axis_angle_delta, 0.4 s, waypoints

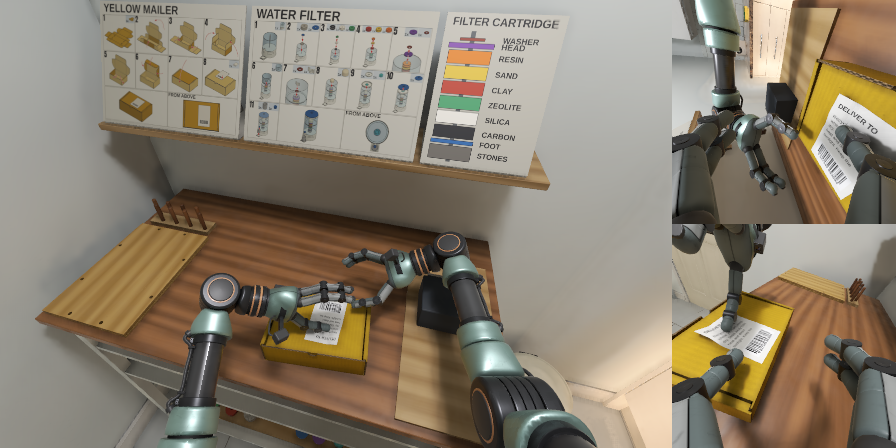R 585 -43 982, -2 91 -42, 96 14 25, 90, tips 0 -54 145, 12 52 147, -12 53 147. L 490 2 1005, 9 -92 -37, -3 37 -93, 112, tips 0 67 145, 12 -63 147, -12 -63 147. Base. Head 0 41. Camera 137 0 1563, 75 0 -66, 0 -100 0

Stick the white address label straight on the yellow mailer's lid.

right position: 0.1 0.0 0.0; gripper: 9.0; thumb: 0.0 0.0 0.1; index: 0.0 0.0 0.0; middle: 0.0 0.0 0.0
left position: 0.0 0.1 -0.3; rotation: 0.88 -0.01 -0.47 0.1; gripper: 12.1; thumb: 0.0 0.8 -0.3; index: 0.0 0.0 0.0; middle: 0.0 0.0 0.0
